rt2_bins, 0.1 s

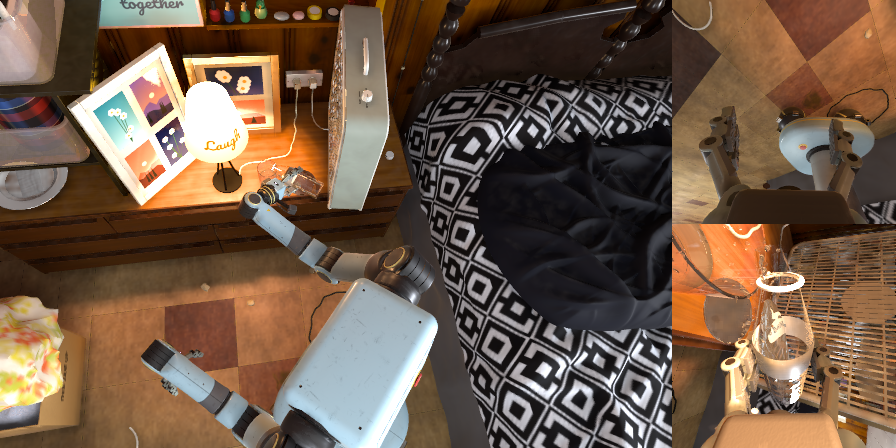R 555 -465 670, -12 -93 -35, -3 -35 94, 58. L 469 241 508, -16 0 -99, 0 -100 0, 104. Camera 124 183 1942, 16 -41 -90, -83 -55 10

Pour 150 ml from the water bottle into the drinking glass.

0 128 128 128 128 128 128 115 128 128 128 128 128 128 0
